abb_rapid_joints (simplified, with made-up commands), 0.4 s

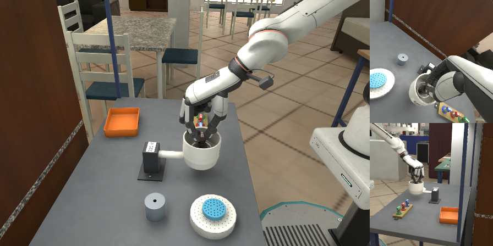R joints -1 1 125 -23 21 19, 594 9 147, 0 0 -100, 99 -14 0, 6, tips 21 54 176, 34 81 178, 9 81 177, -14 59 80, -31 59 73. Torso joints 494. Base. Camera 700 584 563, -8 -83 -55, -100 8 3
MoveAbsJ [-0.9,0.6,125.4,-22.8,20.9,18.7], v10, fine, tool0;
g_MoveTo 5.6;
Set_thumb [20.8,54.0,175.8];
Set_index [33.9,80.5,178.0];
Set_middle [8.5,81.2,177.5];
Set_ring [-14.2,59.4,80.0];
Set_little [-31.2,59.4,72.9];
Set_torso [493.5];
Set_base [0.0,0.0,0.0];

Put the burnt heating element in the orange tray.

MoveAbsJ [-0.9,-0.2,124.9,-22.0,22.4,17.1], v20, fine, tool0;
g_MoveTo 0.0;
Set_thumb [24.8,83.0,163.8];
Set_index [30.9,64.5,172.0];
Set_middle [7.5,67.2,170.5];
Set_ring [-14.3,60.4,79.0];
Set_little [-30.5,59.3,72.9];
Set_base [0.0,-0.1,0.0];
